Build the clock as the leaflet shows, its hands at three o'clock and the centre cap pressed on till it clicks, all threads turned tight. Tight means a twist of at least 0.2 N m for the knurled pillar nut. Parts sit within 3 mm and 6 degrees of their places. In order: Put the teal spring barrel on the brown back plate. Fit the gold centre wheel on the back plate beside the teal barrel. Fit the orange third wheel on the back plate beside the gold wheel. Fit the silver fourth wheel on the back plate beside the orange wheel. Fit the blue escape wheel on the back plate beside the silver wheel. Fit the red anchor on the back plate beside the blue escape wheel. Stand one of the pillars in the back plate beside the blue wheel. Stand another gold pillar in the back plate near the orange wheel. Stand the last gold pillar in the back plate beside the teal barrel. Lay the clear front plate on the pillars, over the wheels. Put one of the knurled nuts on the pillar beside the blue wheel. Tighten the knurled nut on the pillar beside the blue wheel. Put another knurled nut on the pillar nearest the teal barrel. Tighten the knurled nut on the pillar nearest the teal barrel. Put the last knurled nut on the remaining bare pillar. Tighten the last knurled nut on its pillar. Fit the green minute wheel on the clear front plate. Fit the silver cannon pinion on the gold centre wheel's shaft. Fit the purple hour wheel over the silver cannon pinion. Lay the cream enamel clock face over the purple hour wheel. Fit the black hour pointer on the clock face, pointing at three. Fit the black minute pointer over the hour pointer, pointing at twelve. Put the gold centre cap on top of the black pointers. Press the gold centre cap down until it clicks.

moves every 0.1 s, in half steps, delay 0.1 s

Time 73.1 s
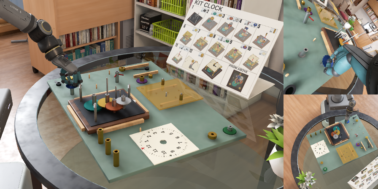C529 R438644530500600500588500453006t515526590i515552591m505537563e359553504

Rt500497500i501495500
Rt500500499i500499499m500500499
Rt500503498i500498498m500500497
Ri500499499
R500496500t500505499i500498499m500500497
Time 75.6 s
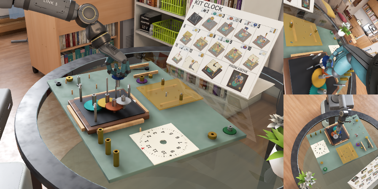C529 R481624509499600500588501453003t514527590i516548592m505537554e382559503

hold
hold
hold
hold
hold
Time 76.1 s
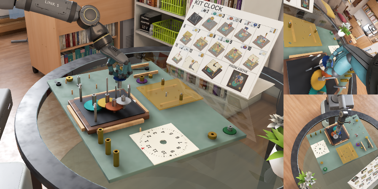C529 R482625508500600500588500453003t514527590i516548592m505537554e382560503

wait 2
R502508498
R504516497
R504522497t502503499i500496498m500501500
R502524498
R498530498
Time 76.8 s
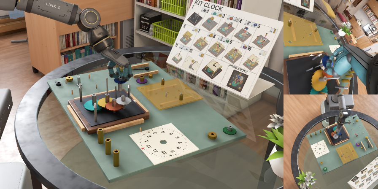C529 R482627508500600500588500453003t515527590i515548592m505537554e383560503

R498536498
R498546498
R500550498
R500548500
R500536500
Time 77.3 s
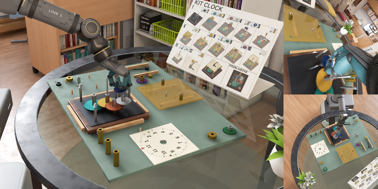C529 R482637508500600500588500453004t516527590i515548592m505538554e386561504

R500522500
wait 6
Rt500502499i501498499
Rt500499500i500499500
Ri500501500
Rt500498500i499502500
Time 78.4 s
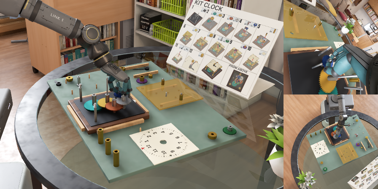C529 R482640508500600500588500453005t516525591i515549592m505538554e386562504

Rt500498500i499503500
Rt500497500i500503500
Rt499495501i499509500m500499503
Rt499497500i499510500m500500505
Ri499509500m500500505
Rm500500505
